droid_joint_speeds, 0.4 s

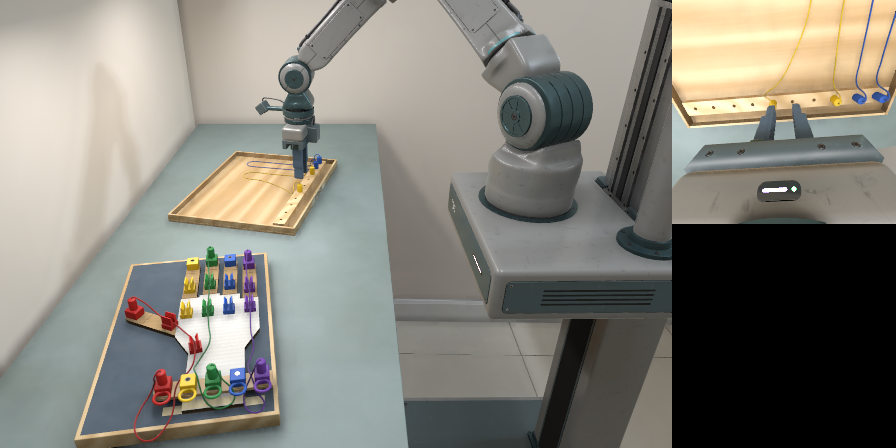R joints 63 50 36 101 -42 43 8, 478 -318 63, 0 0 -100, -23 -97 0, 23. Torso joints 572. Base. Camera 390 839 569, 1 -87 -49, -100 0 -1

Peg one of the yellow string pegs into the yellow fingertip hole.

[0.23, 0.11, 0.04, -0.31, 0.05, 0.20, -0.39, 0.79, 0.000, 0.000, 0.000, 0.000]
